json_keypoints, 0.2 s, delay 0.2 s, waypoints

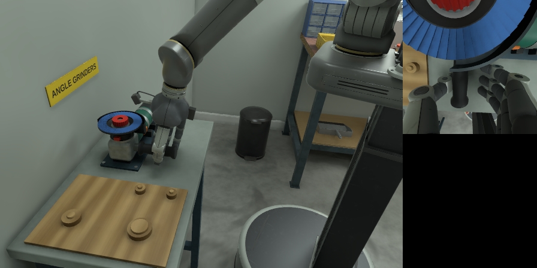R 460 420 43, 17 7 -98, 36 -93 0, 48, tips 0 -41 177, 30 31 178, 0 31 178, -30 31 178. Camera 55 946 512, 40 -75 -53, -87 -50 4
{"arm": {"points": [438.8, 411.5, 160.9, 447.4, 451.6, 43.0, 471.9, 387.7, 43.0], "thumb": [0.0, -40.7, 176.9], "index": [30.3, 30.6, 177.9], "middle": [0.0, 31.0, 177.8], "ring": [-30.3, 30.7, 177.6]}}

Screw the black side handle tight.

{"arm": {"points": [442.6, 405.1, 194.8, 453.4, 439.4, 77.0, 473.1, 388.0, 76.7], "thumb": [0.0, -30.1, 174.8], "index": [30.3, 31.2, 178.0], "middle": [0.0, 31.7, 178.0], "ring": [-30.3, 31.5, 177.7]}}
